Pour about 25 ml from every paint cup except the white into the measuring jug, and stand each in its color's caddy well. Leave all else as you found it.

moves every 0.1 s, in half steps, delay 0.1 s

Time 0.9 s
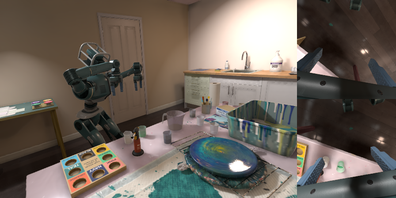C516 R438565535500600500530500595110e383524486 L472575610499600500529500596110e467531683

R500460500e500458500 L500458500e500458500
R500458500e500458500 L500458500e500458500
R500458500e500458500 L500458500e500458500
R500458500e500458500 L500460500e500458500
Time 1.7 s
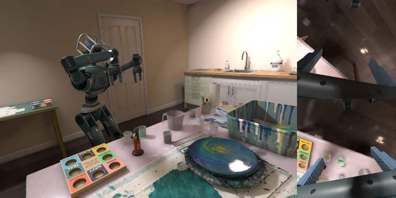C516 R438547535500600500530500595110e383506486 L472557610499600500529500596110e467513683

R500462500e500462500 L500462500e500462500
R500462500e500462500 L500460500e500462500
R500466500e501462498 L500466500e500464500
R500478500e499468497 L500478500e502468501
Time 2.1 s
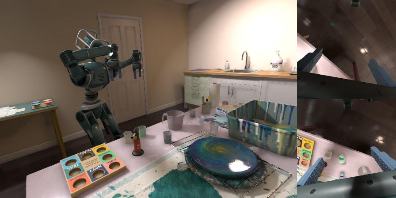C516 R438539535500600500530500595110e383498486 L472549610499600500530500596110e467505683

R500490500 L500490500
R500498500 L500498500
hold
hold
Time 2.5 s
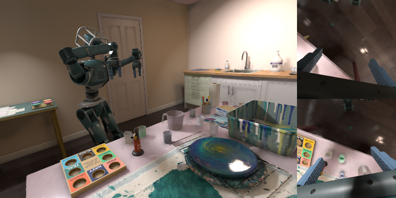C516 R438538535500600500530500595110e383496485 L472548610499600500529500596110e467503684

hold
R502502496497502496500 L502498505499502497500
R507504490495504491492 L507498514496504494495
R513510482491510481500 L511498527493506486500
R518514471487516472500 L518496542491510481492
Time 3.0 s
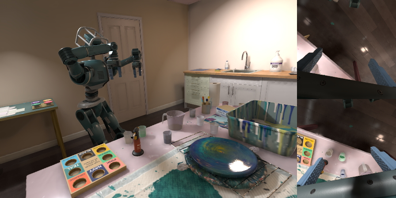C516 R439539533505600498532501595105e381496485 L473548612503600499531501595105e466504688

R522518462484520464493 L526494558489514473500
R528520455482522458500 L530492572485518466493
R526518459481520460493 L534492578484520464500
R520514467484518468500 L533492575483518466496
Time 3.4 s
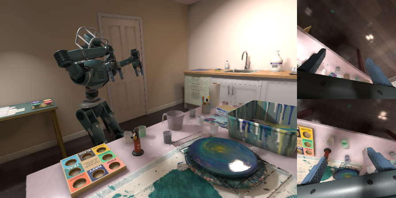C516 R444543525530594483547501588091e375501481 L478546625523596487542502591091e456509708

R515510478489512477500e486504496 L528492564488516470500
R509506486493506486500 L521494550491512476500
R503502493 L513494533494508484500
R502500496498502499500 L509496519495504491500
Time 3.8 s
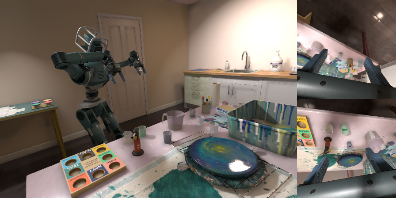C516 R447545521542587473553500585088e373502481 L484545638541588475552500585087e444516722

R501500498500502500497
hold
L500500500
hold
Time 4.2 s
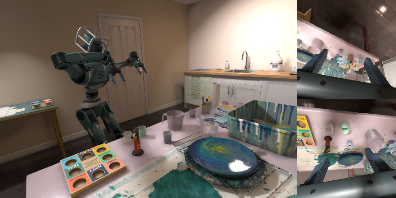C516 R447545520542587473554500584085e373502481 L485545639542587474553500585087e443517724

hold
hold
R498506495500504500500
R495516487500510500500
R489534471500520500500
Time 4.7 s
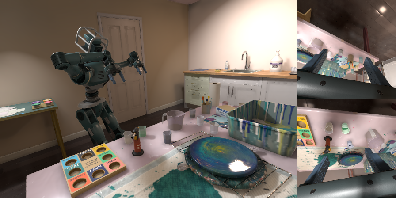C516 R447546520542587472556500583085e373502480 L485545640542587474553500585087e443517724

R485550457500530500500
R480566444500540500500
R477574436499546502500
R479568441499544502500
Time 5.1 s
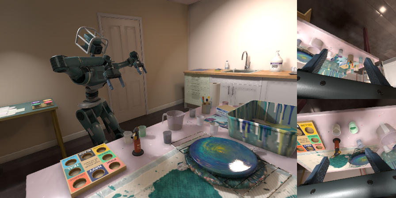C516 R443557509533587463575500567085e371509478 L485545640542587474553500585087e443517724

R483556452500536500500
R488538468500524500500
R491522481500514500500e496504498
Re499494502
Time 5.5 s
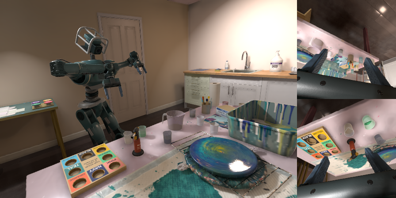C516 R440568500523587456588500548085e370513477 L485545639542587474553500585087e443517724

R498502499500502500500
hold
hold
hold
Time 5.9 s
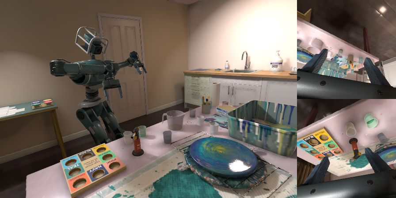C516 R440569500522587456589500546085e370512477 L485545640542587474553500585087e443517724

B504500504
B511499511
B519499519
B527499527
B535499535
